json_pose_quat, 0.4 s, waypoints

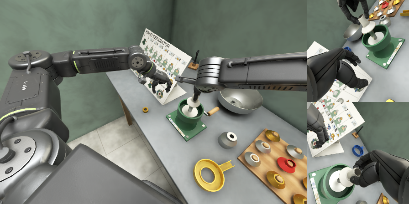R 499 41 971, 0 1 -100, 100 3 0, 18, tips 12 23 104, 20 54 105, 5 52 105, -8 36 47, -18 35 43. L 502 198 923, 0 0 -100, -64 77 0, 46, tips 12 -10 105, 20 -68 105, 5 -69 105, -8 -34 55, -18 -33 50. Base. Head 28 50. Camera 122 37 1338, 56 30 -77, 47 -88 0
{"right": {"position": [0.499, 0.041, 0.971], "rotation": [0.002, -0.696, -0.718, -0.002], "gripper": 0.018, "thumb": [0.012, 0.023, 0.104], "index": [0.020, 0.054, 0.105], "middle": [0.005, 0.052, 0.105], "ring": [-0.008, 0.036, 0.047], "little": [-0.018, 0.035, 0.043]}, "left": {"position": [0.502, 0.198, 0.923], "rotation": [0.000, 0.342, -0.940, 0.002], "gripper": 0.046, "thumb": [0.012, -0.010, 0.105], "index": [0.020, -0.068, 0.105], "middle": [0.005, -0.069, 0.105], "ring": [-0.008, -0.034, 0.055], "little": [-0.018, -0.033, 0.050]}, "base": [0.000, 0.000, 0.000], "head": [0.486, 0.880]}

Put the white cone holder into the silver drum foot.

{"right": {"position": [0.499, 0.041, 0.928], "rotation": [0.003, -0.696, -0.718, 0.001], "gripper": 0.003, "thumb": [0.012, 0.032, 0.102], "index": [0.019, 0.050, 0.104], "middle": [0.006, 0.049, 0.104]}, "left": {"rotation": [-0.001, 0.340, -0.941, 0.002], "index": [0.020, -0.069, 0.105], "little": [-0.017, -0.033, 0.050]}, "base": [0.000, 0.000, 0.001]}
